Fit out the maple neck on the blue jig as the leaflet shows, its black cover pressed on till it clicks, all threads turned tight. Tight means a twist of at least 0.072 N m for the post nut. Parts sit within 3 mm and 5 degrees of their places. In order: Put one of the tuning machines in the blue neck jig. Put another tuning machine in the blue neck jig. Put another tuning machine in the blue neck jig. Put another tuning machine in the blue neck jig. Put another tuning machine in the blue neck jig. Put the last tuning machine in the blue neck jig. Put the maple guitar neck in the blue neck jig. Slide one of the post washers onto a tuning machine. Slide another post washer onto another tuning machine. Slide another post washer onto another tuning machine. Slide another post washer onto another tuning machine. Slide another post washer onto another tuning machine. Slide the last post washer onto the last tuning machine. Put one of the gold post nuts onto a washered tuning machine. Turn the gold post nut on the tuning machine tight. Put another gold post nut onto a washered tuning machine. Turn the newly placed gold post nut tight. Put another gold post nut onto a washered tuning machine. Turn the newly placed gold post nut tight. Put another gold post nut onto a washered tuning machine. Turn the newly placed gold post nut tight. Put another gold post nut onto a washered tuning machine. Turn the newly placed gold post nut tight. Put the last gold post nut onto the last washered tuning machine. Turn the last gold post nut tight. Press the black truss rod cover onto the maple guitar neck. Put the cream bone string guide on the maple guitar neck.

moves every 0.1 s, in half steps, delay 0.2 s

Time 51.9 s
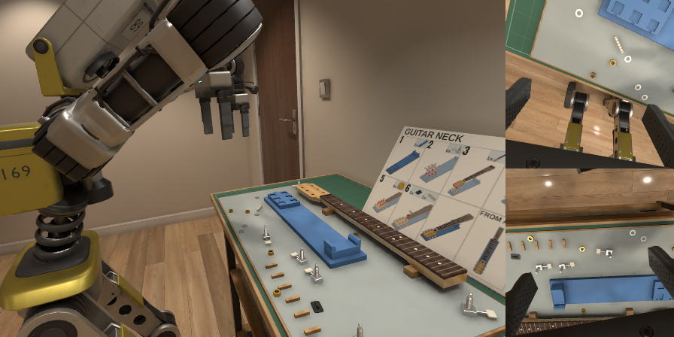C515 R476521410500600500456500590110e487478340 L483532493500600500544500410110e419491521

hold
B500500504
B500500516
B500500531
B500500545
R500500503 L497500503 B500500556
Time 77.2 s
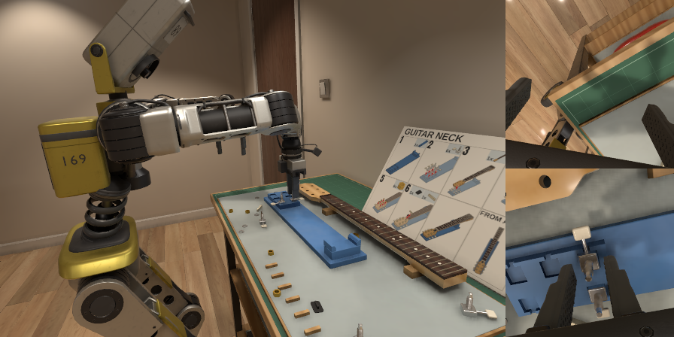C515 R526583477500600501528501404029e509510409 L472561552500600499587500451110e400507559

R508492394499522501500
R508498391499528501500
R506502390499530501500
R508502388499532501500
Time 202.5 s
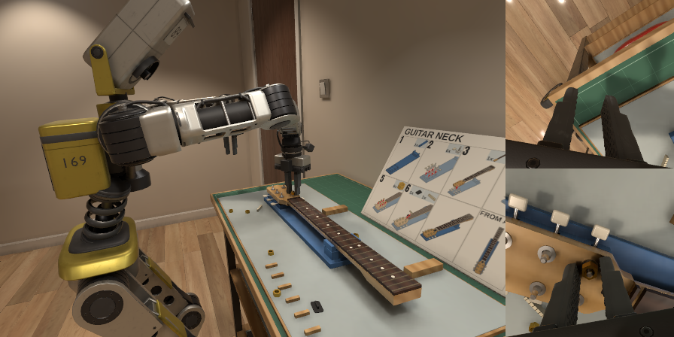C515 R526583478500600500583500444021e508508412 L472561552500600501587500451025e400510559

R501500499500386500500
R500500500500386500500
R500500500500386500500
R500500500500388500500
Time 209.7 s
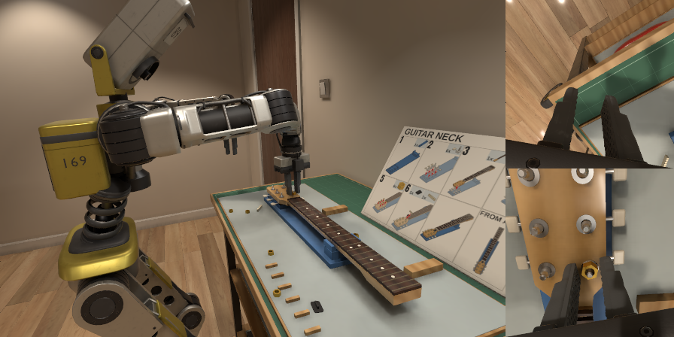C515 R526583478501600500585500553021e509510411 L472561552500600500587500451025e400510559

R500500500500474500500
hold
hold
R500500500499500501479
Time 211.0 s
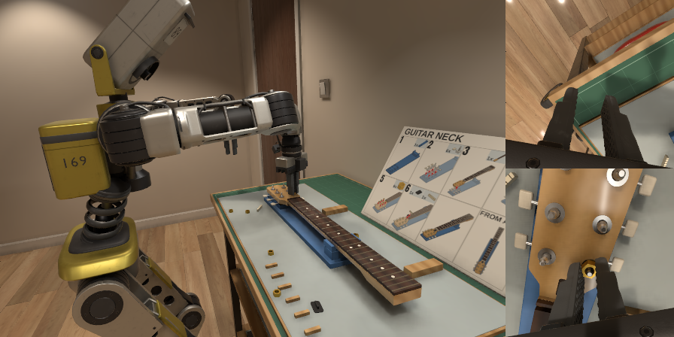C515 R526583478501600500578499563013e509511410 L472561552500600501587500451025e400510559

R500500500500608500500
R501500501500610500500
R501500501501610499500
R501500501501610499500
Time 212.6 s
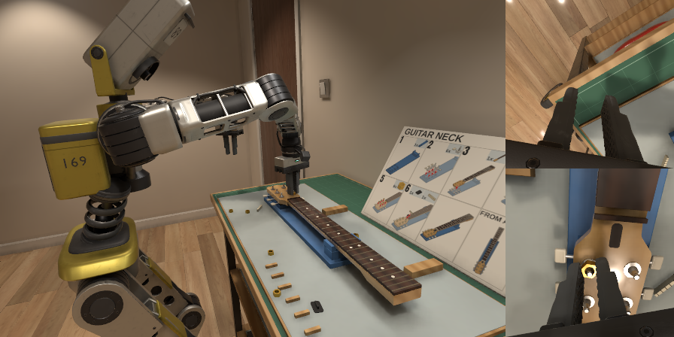C515 R526583479500600501413500450014e507502414 L472561552500600501587500451025e400510559

R500500500500502500511
hold
hold
hold
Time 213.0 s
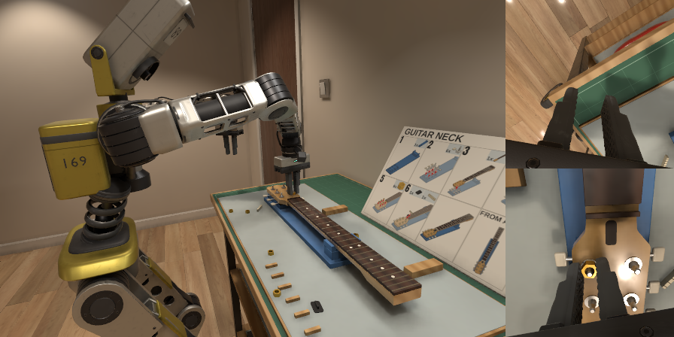C515 R526583478500600501410500456025e506502414 L472561552500600501587500451025e400510559

hold
R500486497
R500468492
R493466466500492500500
R487478433500482500500
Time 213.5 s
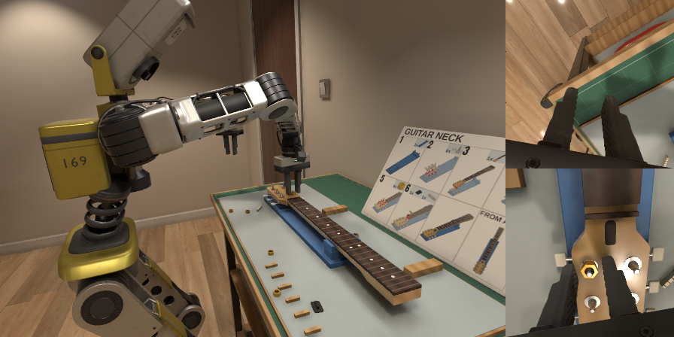C515 R526582478500600500410500457025e507501414 L472561552500600500587500451025e400510559

R483488409500468500500
R481496398499456501500
R478500395499446501500
R479500393499440501500e503480404
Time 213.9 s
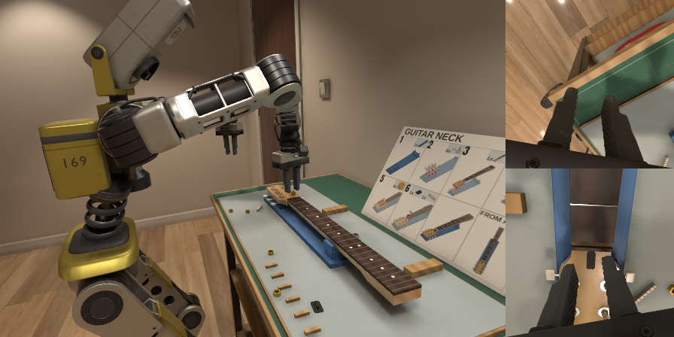C515 R523577465501600501417501445025e509493400 L472561552500600500587500451025e400510559

R479500393499434501500e497486401
R478500395499430501500e496512388
R479500393500426500500e490526384
R479500393500426500500e478532380
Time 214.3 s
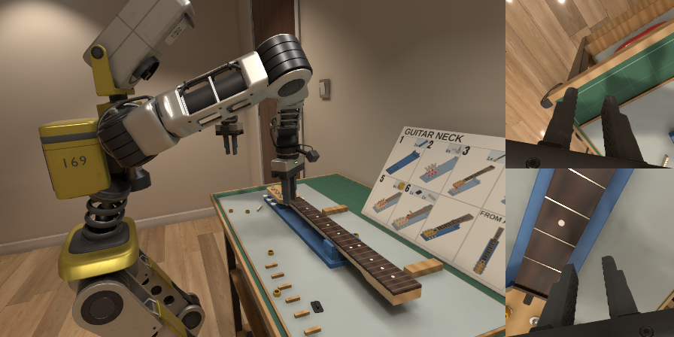C515 R518576442500600501449500414025e510489377 L472561552500600500587500451025e400510559

R479500393497426500500e468536384
R479502393497426500500e457548387
R479500393499428501500e441546385
R479500393499430501500e427546390
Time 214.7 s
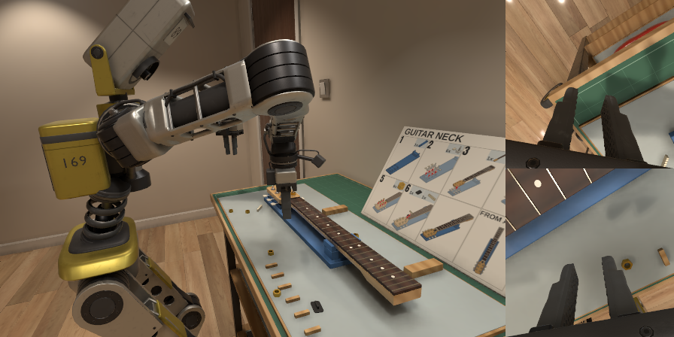C515 R512576418500600501504501400025e505496351 L472561552500600500587500451025e400510559

R479500393497434500500e414556397
R479504393497440500500
R480514403499450501500
R483526420499462501500
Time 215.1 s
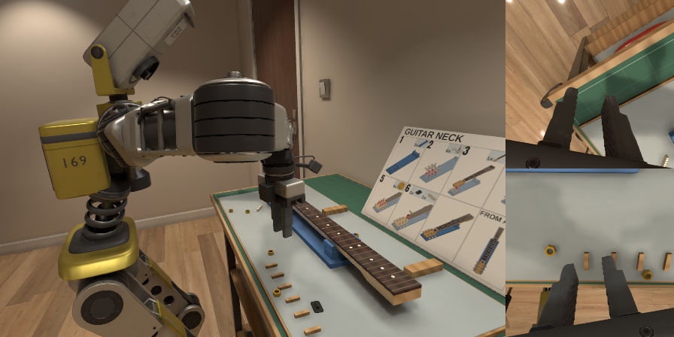C515 R507576395500600500555500416025e488508326 L472561552500600500587500451025e400510559

R489532444499472501500
R494532467499482501500
R498522483499492501500
hold
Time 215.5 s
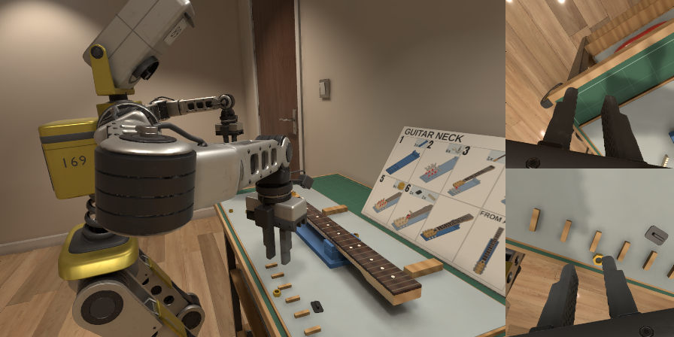C515 R503581377500600500578500437025e469517314 L472561552500600500587500451025e400510559

hold
R497514497499498499500
R495532491
R493542490500498500500
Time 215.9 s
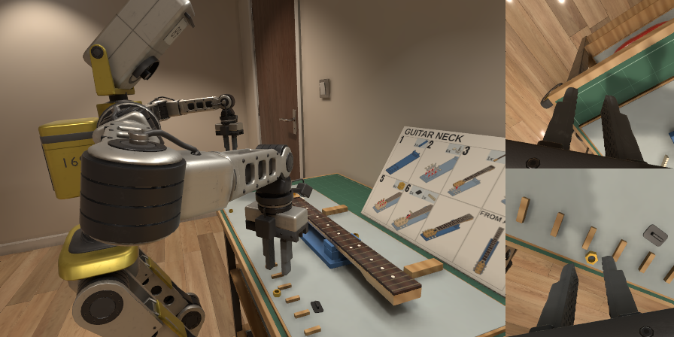C515 R503584375500600500580500440025e467518314 L472561552500600500587500451025e400510559

R495546491500498500500
R497538494
R499524499
R500512500
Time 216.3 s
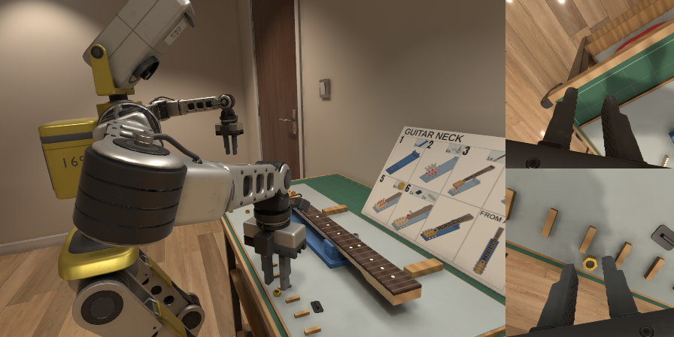C515 R502593373500600499581500442025e467518313 L472561552500600501587500451025e400510559

hold
hold
hold
R500500500500500500475
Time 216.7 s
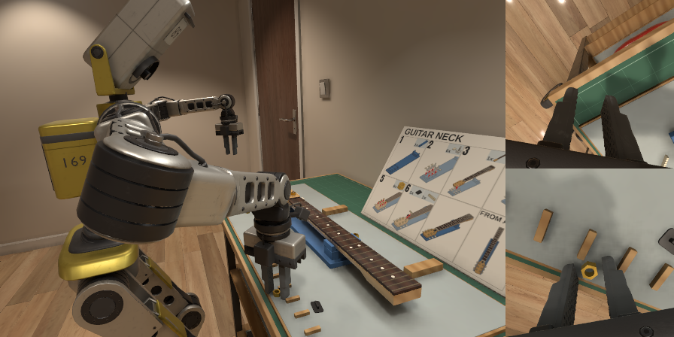C515 R501596373500600499581499442025e468518314 L472561552500600501587500451025e400510559

hold
hold
hold
R500490500
R500472500
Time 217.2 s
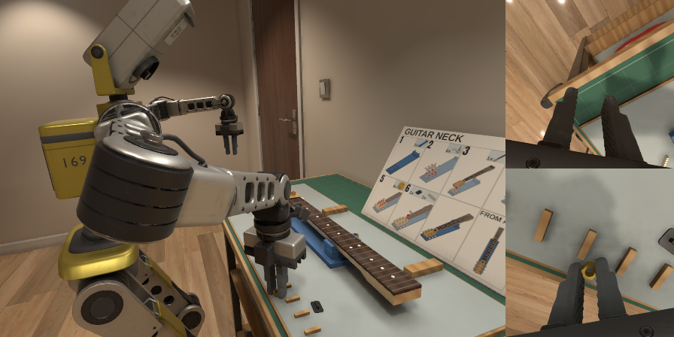C515 R501596373500600499581499442013e468518314 L472561552500600501587500451025e400510559

R500450503
R500430506
R502428523500492500500
R507438554500478500500
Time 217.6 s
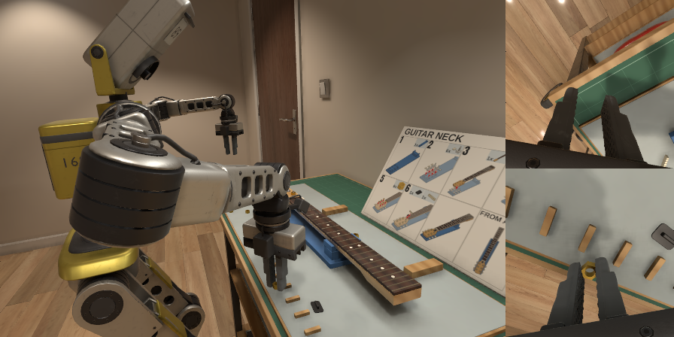C515 R502590373500600500581499442013e466518313 L472561552500600501587500451025e400510559

R512458582500458500500
R512480598501436501500
R512494601501420501500
R511498599501412501500
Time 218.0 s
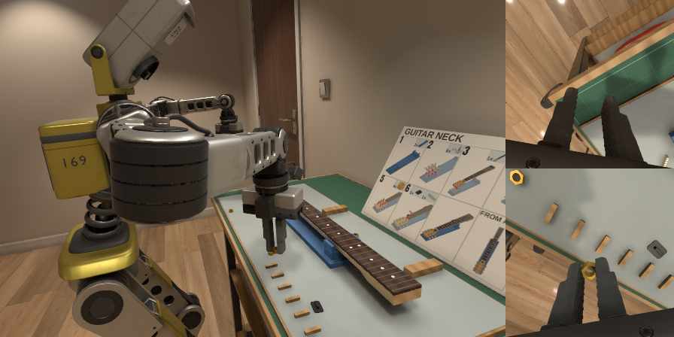C515 R503576384501600499590499457013e476514318 L472561552500600501587500451025e400510559

R510496595501408501500
R510496589501406499500
R511498585501406499500
R510498581501408501500e543486578
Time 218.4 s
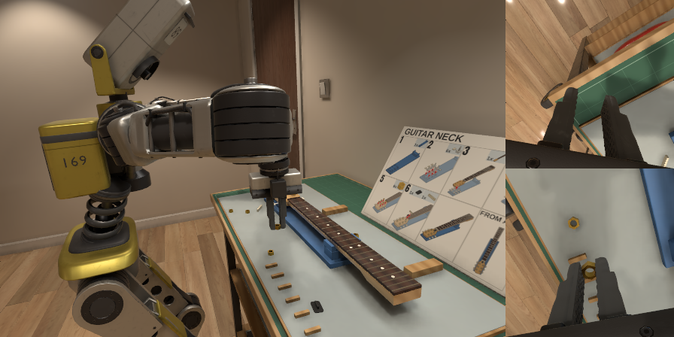C515 R506575406500600499598500522013e497507336 L472561552500600501587500451025e400510559

R509496580501408501500e536486582
R509496580500406500500
R509498580500406500500
R510498581503408500500
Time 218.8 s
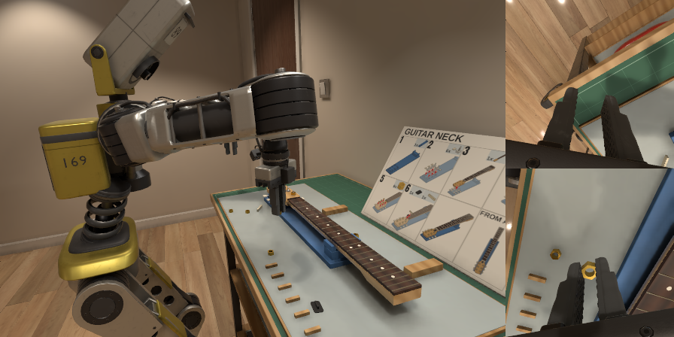C515 R509574424500600500559500581013e508504354 L472561552500600501587500451025e400510559

R510496584503408500500
R510496587500406500500e510498587
R510496592500406500500
R510496595500408500500
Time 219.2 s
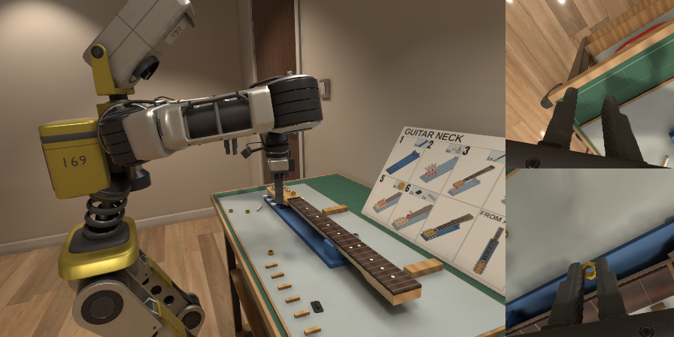C515 R511574442500600501491499600013e513505372 L472561552500600501587500451025e400510559

R510498592501418499500
R510498584501434499500
R508498570501452499500
R507498551501468499500
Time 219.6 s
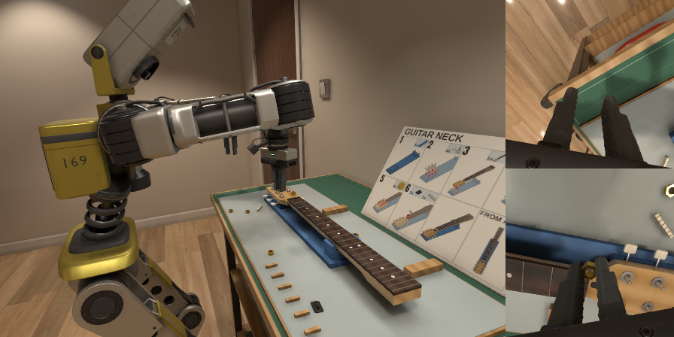C515 R514573463500600500430500571013e513506392 L472561552500600501587500451025e400510559

R505498531500480500500
hold
R500500503
hold
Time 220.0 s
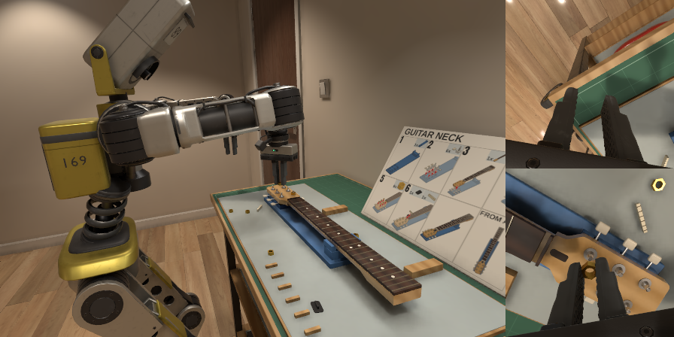C515 R515573475500600500413500550013e511508404 L472561552500600501587500451025e400510559

hold
R503516500
R503532500
R503538500501500499500
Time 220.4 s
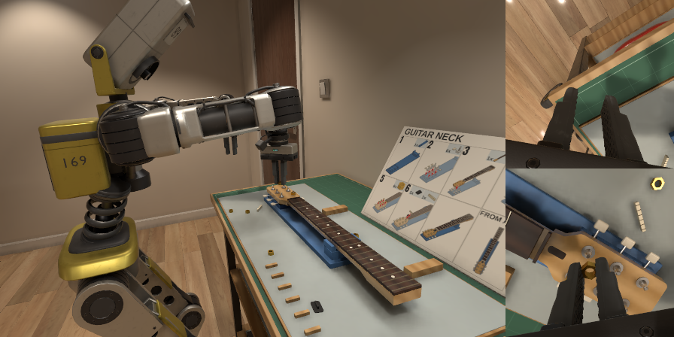C515 R515573476500600500413500549013e511508404 L472561552500600501587500451025e400510559

R503536500
R500530500
R500520500
R500510500
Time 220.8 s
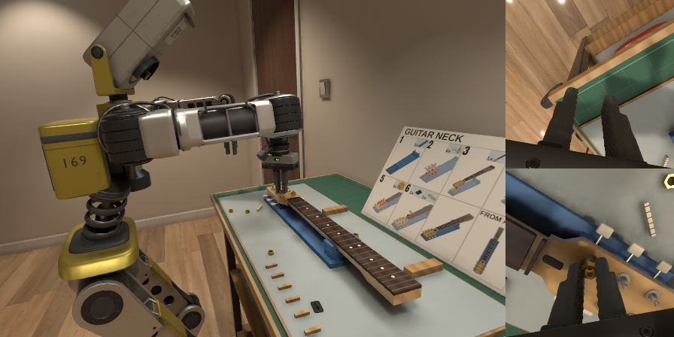C515 R516581476500600500413500549013e511512405 L472561552500600501587500451025e400510559

hold
hold
R501502499500548500500
R501502499500596500500
R500502500500610500500e498490504
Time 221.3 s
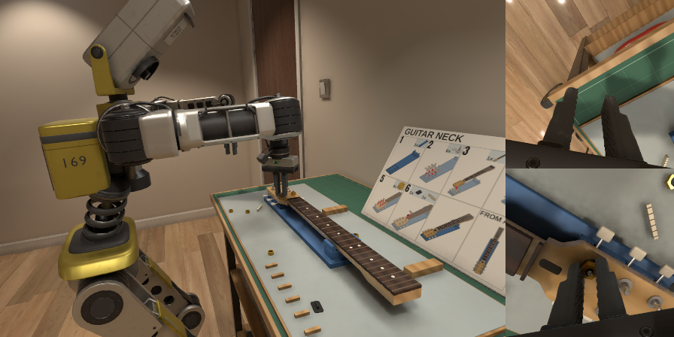C515 R516583476500600500413500549013e511513405 L472561552500600501587500451025e400510559

R500502500500612500500
R500504500500612500500
R500504500500610500500
R500504500500612500500
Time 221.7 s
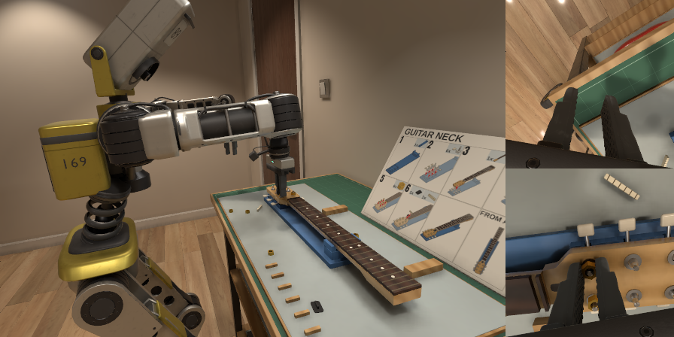C515 R516583476501600501473500596013e511512405 L472561552500600501587500451025e400510559

R500504500500612500500
R500504500501612501500
R500504500501612501500
R500504500500612500500e498492504
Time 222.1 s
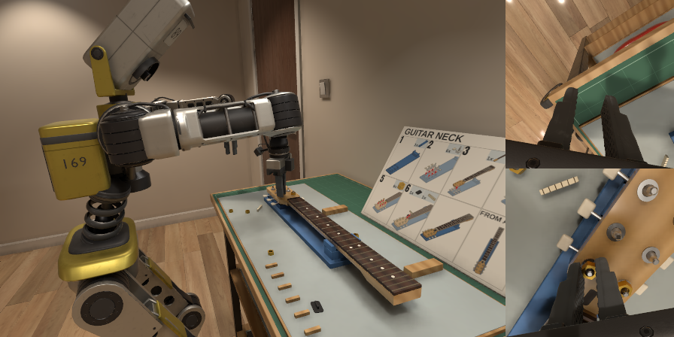C515 R516583476501600500555499584013e511511406 L472561552500600501587500451025e400510559

R500504500500612500500
R500504500500612500500
R500504500501612501500
R500504500501612501500
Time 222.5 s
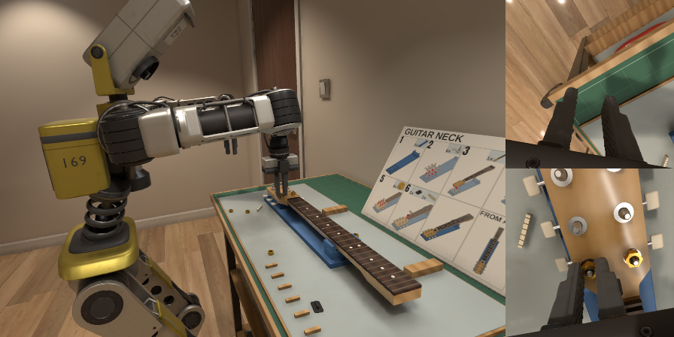C515 R516583476501600500599499514013e511510406 L472561552500600501587500451025e400510559

R500504500500612500500e497486503
R500504500500610500500
R500504500500610500500
R500504500500612500500
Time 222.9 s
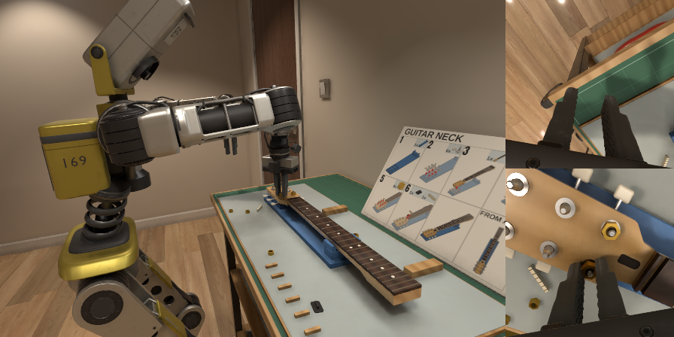C515 R516583476500600500575500434013e510508406 L472561552500600501587500451025e400510559

R500504500500612500500
R500504500500612500500
R500504500500612500500
R500504500500612500500
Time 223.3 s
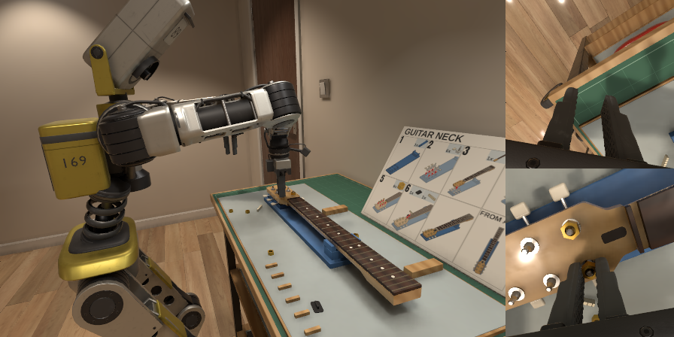C515 R516583476500600500500500400013e510506407 L472561552500600501587500451025e400510559

R500504500500612500500
R500504500500612500500e494482508
R500504500500604500500
R500504500500564500500
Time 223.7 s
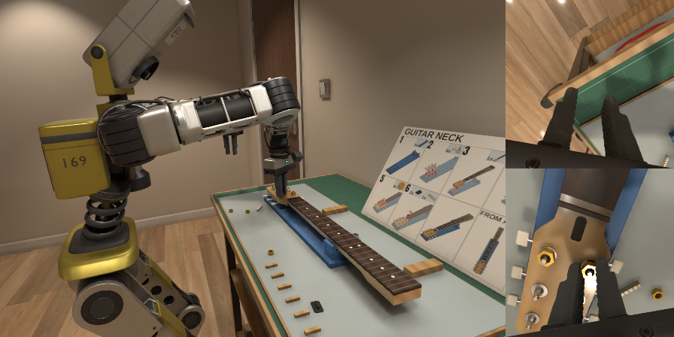C515 R516583476500600500425500434013e509504408 L472561552500600501587500451025e400510559

R500504500500522500500
hold
hold
R500500500500500500500
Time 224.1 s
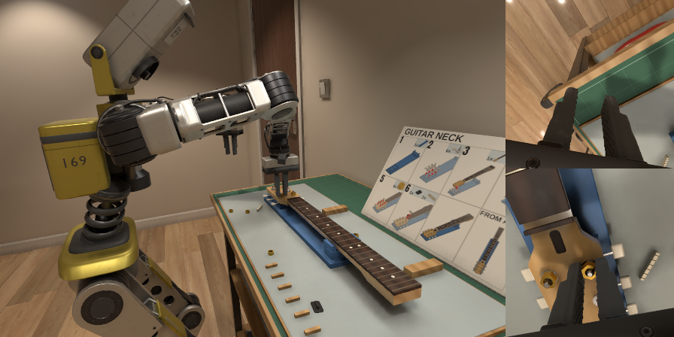C515 R516583476500600500402500479013e509502409 L472561552500600501587500451025e400510559

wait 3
R500500500500500500510
R500500500500500500508
R500500500500496500500
R500502500500460500500
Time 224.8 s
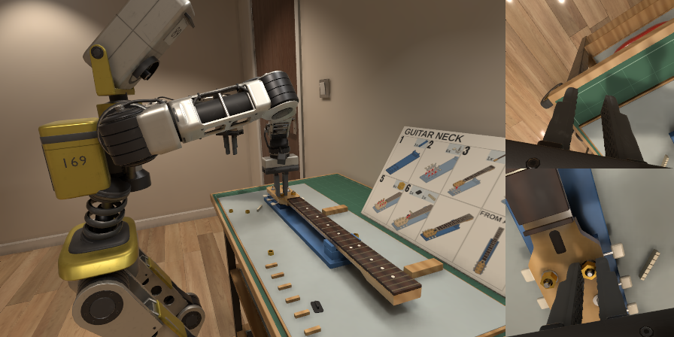C515 R516583476500600500402500479024e509501409 L472561552500600501587500451025e400510559

R501502501500416500500
R500502500500392500500
R500502500500386500500
R500500500500386500500
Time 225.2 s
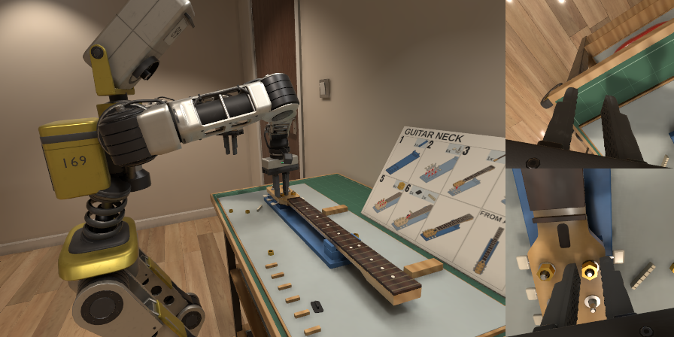C515 R516583476500600500414500449021e509503408 L472561552500600501587500451025e400510559

R500500500500388500500
R500500500500388500500
R500500500501386499500
R500500500500386500500
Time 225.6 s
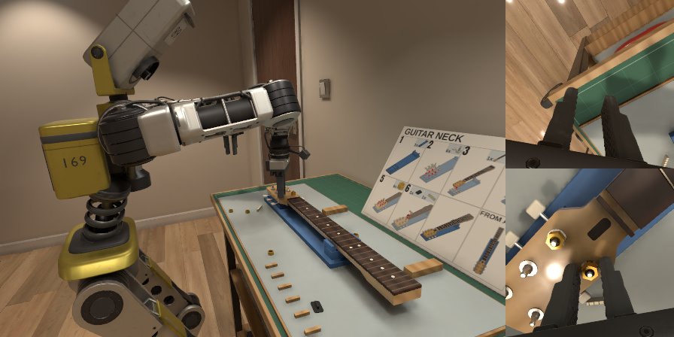C515 R516583476500600500484500401021e510506407 L472561552500600501587500451025e400510559

R500500500500386500500
R500500500500386500500
R500500500500388500500e500500500
R500500500500388500500
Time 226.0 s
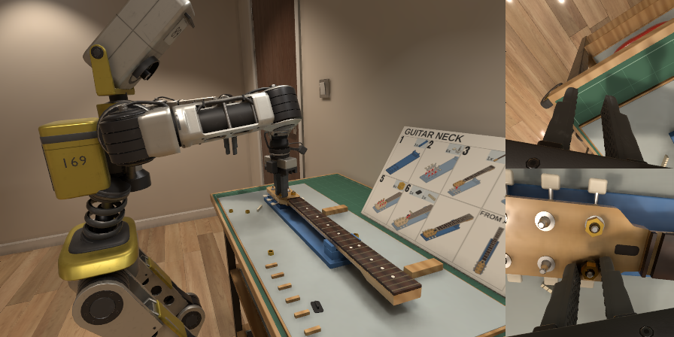C515 R516583476500600500565500424021e510508406 L472561552500600501587500451025e400510559

R500500500500386500500
R500500500500386500500
R500500500500386500500
R500500500500386500500
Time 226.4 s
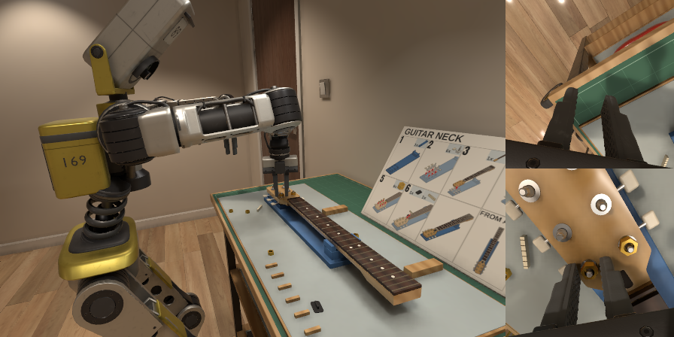C515 R516583476500600500600500501021e511509406 L472561552500600501587500451025e400510559

R500500500500388500500
R500500500500388500500
R500500500500386500500
R500500500500386500500
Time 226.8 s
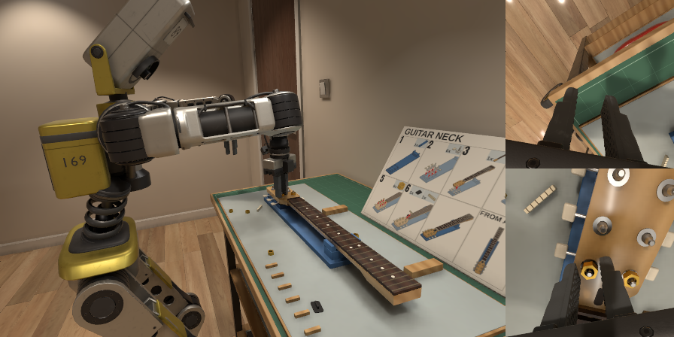C515 R516583476500600500564499577021e511511406 L472561552500600501587500451025e400510559

R500500500500386500500
R500500500500386500500
R500500500500390500500
R500500500499426499500
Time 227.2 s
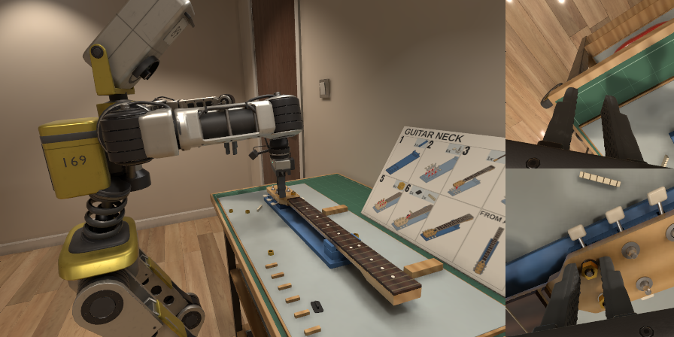C515 R516583476500600501481499598021e511513405 L472561552500600501587500451025e400510559

R500500500499472499500
R500500500
hold
R500500500500500500479
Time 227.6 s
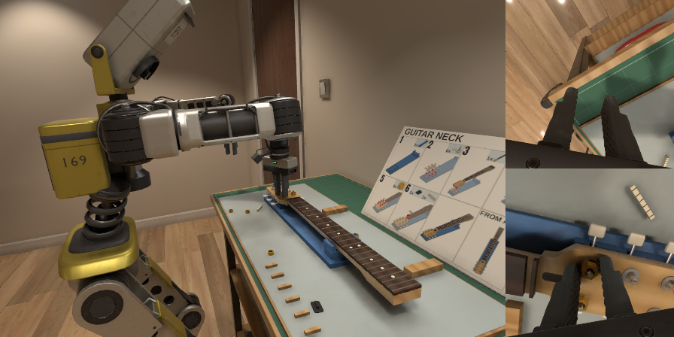C515 R516583476501600500433500574021e511514405 L472561552500600501587500451025e400510559

hold
hold
hold
hold
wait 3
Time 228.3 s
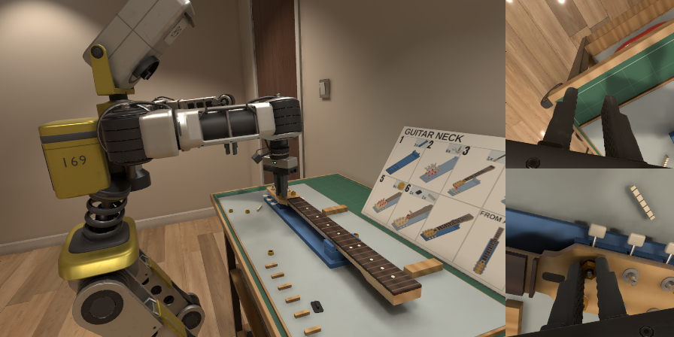C515 R516583476501600500432500574013e511513405 L472561552500600501587500451025e400510559

R500500500500504500500
R500500500501540501500e500494500
R500500500501584501500
R500500500500608500500
R500500500500614500500
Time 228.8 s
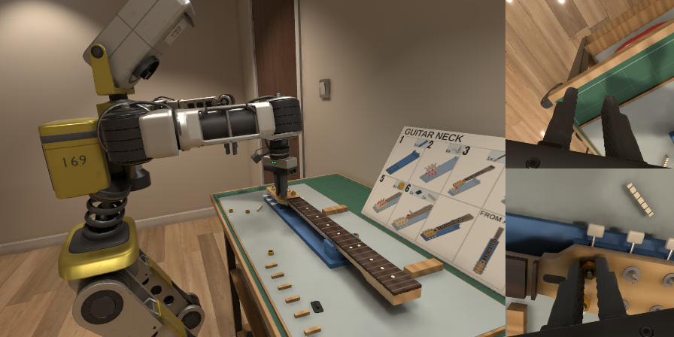C515 R516583476501600500443500582013e511513405 L472561552500600500587500451025e400509559

R500500500500614500500
R500500500500612500500e499490499
R500500500500612500500
R500500500500614500500
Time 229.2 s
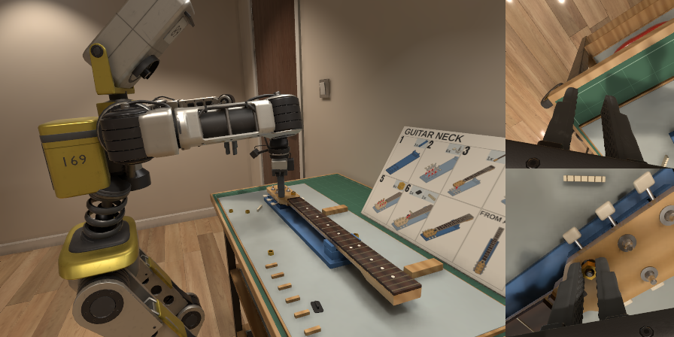C515 R516583476500600500524500597013e511512406 L472561552500600501587500451025e400509559

R500500500501614499500
R500500500501614499500
R500500500500614500500
R500500500500612500500e498490504
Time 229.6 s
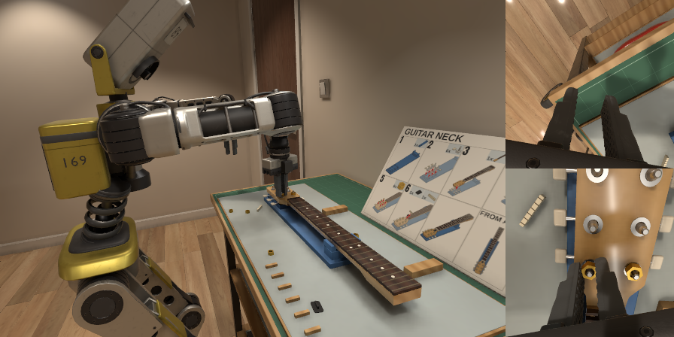C515 R516583476500600500589500545013e511511406 L472561552500600501587500451025e400510559

R500500500500612500500
R500500500500614500500
R500500500499614499500
R500500500499614499500
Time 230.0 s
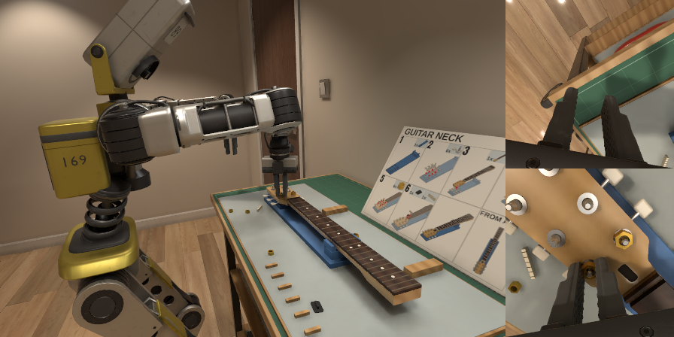C515 R516583476500600500592500461013e511509406 L472561552500600501587500451025e400509559

R500500500500614500500e497486506
R500500500500612500500
R500500500499612499500
R500500500500614500500
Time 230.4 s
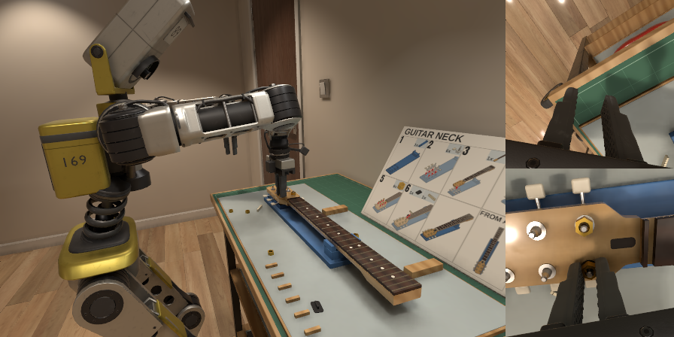C515 R516583476500600500528500404013e510507407 L472561552500600501587500451025e400510559

R500500500500614500500
R500500500500614500500
R500500500500614500500
R500500500500610500500e494484511
